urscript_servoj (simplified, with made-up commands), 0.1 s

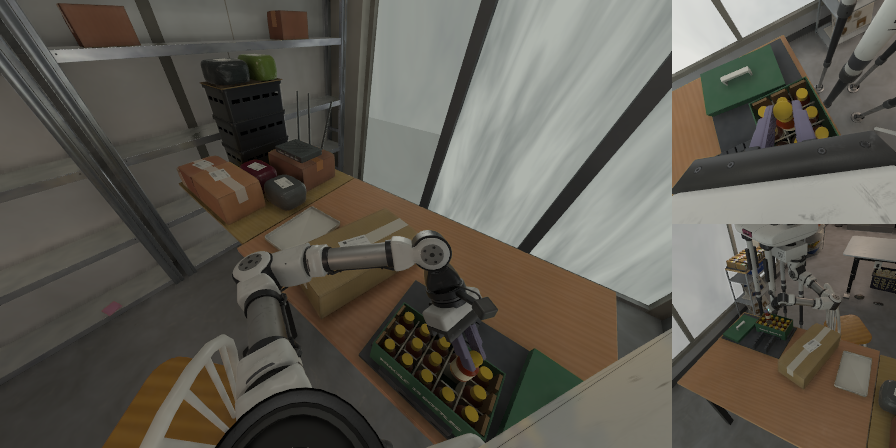R joints -10 73 81 131 65 77 47, 300 -328 194, -68 -15 -71, -22 98 0, 24. Torso joints 619. Base. Head -21 41. Camera 249 -30 668, 70 -26 -66, -35 -94 0
servoj([-0.1738, 1.2788, 1.4165, 2.2867, 1.1280, 1.3432, 0.8270])
rq_move(200)
set_torso([0.619])
set_base([0.000, 0.000, 0.0000])
set_head([-0.3585, 0.7216])

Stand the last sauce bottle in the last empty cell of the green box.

servoj([-0.1753, 1.2777, 1.4198, 2.2874, 1.1317, 1.3415, 0.8266])
rq_move(209)
set_base([0.000, 0.000, -0.0001])
set_head([-0.3559, 0.7218])
